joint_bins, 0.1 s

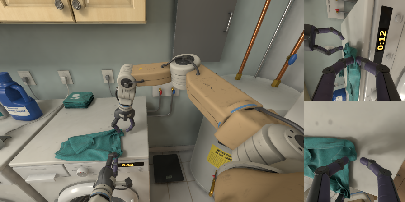R joints 106 32 -112 77 -67 12 -102, 515 -279 43, 17 11 -98, -49 -85 -18, 25, tips 0 -21 146, 0 21 147. L joints 48 -2 -99 88 31 -46 49, 418 -175 24, 70 -65 -30, -27 15 -95, 0, tips 0 10 144, 0 -6 143. Torso joints 457. Base. Head -45 31. Camera 89 -65 499, 60 -60 -53, -70 -71 0

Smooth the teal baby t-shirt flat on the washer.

127 128 128 128 129 127 128 51 128 128 128 128 128 128 128 128 128 128 128 128 128 0 128 128 128 128 128 128 128 128 128 128 128 128
